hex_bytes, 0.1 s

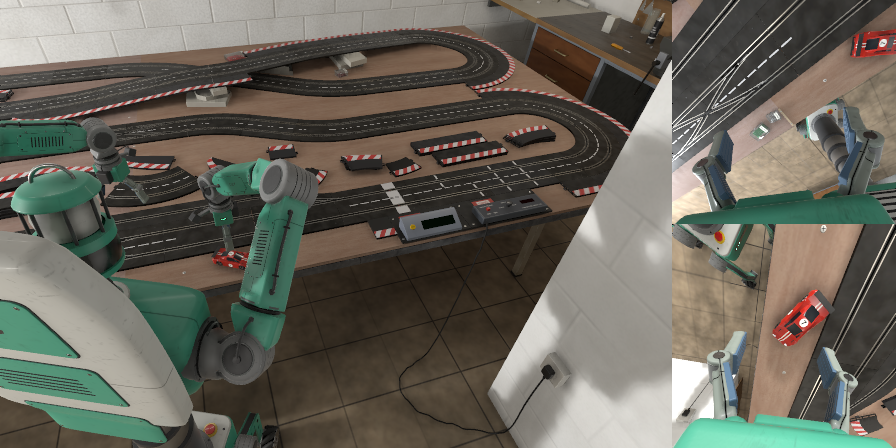R -321 938 949, 0 100 0, -29 0 96, 84. L -615 812 980, 0 100 0, 99 0 -14, 116. Base. Camera 1080, 1 68 74, 100 -2 0

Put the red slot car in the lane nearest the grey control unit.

81A85089A7FF7FF8D546B800800800800800800000800800800
